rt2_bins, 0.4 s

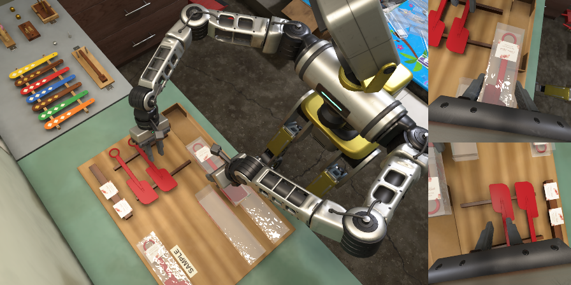R 543 -249 77, 14 36 -92, 98 8 18, 28. L 419 -87 82, 4 -49 -87, -100 -4 -2, 62. Base. Camera 713 214 1065, -31 -35 -88, -80 60 4

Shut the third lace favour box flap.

0 175 85 128 156 110 128 190 119 58 122 129 123 128 124 128 128 128
